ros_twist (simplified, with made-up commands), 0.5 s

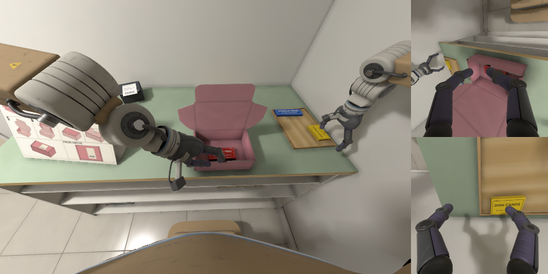R 445 -536 80, 0 -17 -98, 100 -1 0, 101, tips 0 -60 146, 0 58 146. L 288 -30 182, 14 -62 -77, 5 78 -62, 24, tips 0 21 146, 0 -20 147. Base. Head -2 51. Camera 101 -4 524, 63 -2 -78, -3 -100 0

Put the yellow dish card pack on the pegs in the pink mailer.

right_twist: {linear: {x: 0.000, y: 0.004, z: 0.002}, angular: {x: 0.00, y: 0.00, z: 0.00}}
right_gripper: {position: 0.102}
right_thumb: {thumb_x: 0.000, thumb_y: 0.000, thumb_z: 0.000}
right_index: {index_x: 0.000, index_y: 0.000, index_z: 0.000}
left_twist: {linear: {x: 0.000, y: 0.005, z: 0.000}, angular: {x: -0.01, y: 0.00, z: 0.00}}
left_gripper: {position: 0.024}
left_thumb: {thumb_x: 0.000, thumb_y: 0.000, thumb_z: 0.000}
left_index: {index_x: 0.000, index_y: 0.000, index_z: 0.000}
cmd_vel: {linear: {x: 0.017, y: -0.075}, angular: {z: 0.100}}
head: {pan: 0.00, tilt: 0.00}
